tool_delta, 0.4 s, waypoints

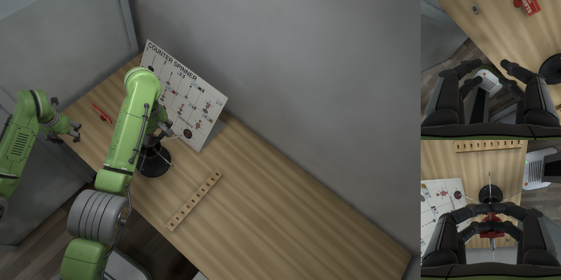R -109 802 384, 3 100 -5, -68 -2 -74, 0, tips 18 -7 129, 18 6 129, -18 7 130, -18 -7 130. L -446 950 445, -1 100 9, 99 0 12, 31, tips 18 24 147, 18 -23 147, -18 -24 147, -18 24 147. Base. Camera 1938, 7 90 43, 100 -8 0

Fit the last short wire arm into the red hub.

R499500506500500500501t500509493i500485489m500484489r500516489 L500500500500500500501t500499500i500500499m500501500r500500500 B500500500
